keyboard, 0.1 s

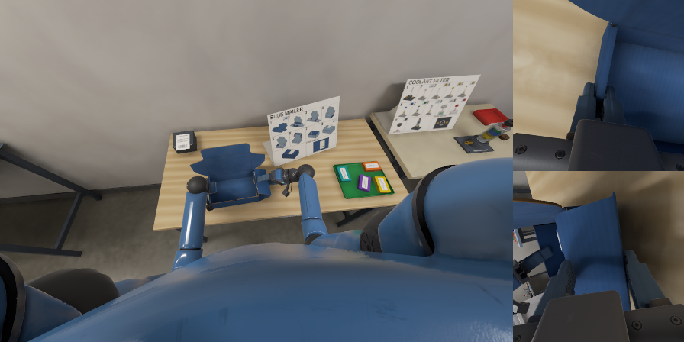R 38 789 394, -80 59 11, 60 79 10, 61. L -234 796 343, -6 95 32, 98 1 18, 12. Base. Head -10 60. Camera 861, 0 87 50, 100 0 0

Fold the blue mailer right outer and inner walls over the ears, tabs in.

R> a10 r4 s2 i1 l5 x1 L> x12
